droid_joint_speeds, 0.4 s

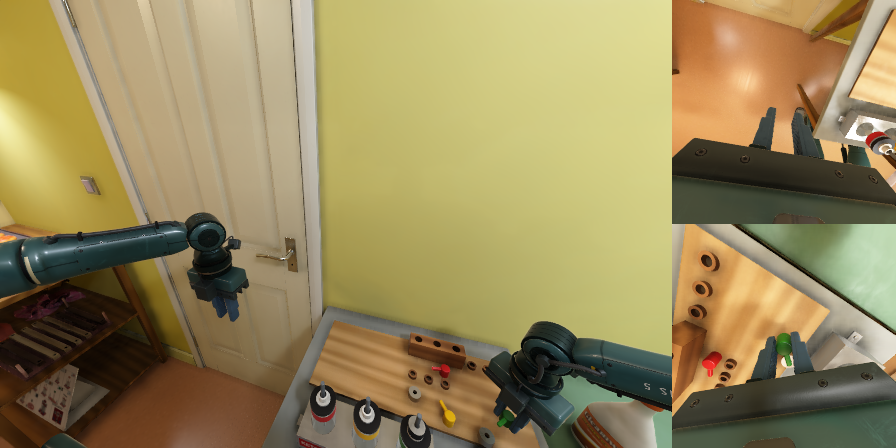R joints 88 45 -115 98 -95 64 -78, 455 -224 50, 0 0 -100, -73 -68 0, 20. L joints 108 76 -112 110 92 -85 33, 402 380 191, 1 0 -100, 0 -100 0, 24. Torso joints 331. Base. Camera 117 28 589, 86 28 -42, 31 -95 0

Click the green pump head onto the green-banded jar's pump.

[0.34, -0.22, 0.12, 0.53, 0.16, 0.30, -0.21, 0.92, 0.00, 0.00, 0.00, 0.00, 0.00, 0.00, 0.00, 0.78, -0.001, 0.000, 0.000, 0.000]
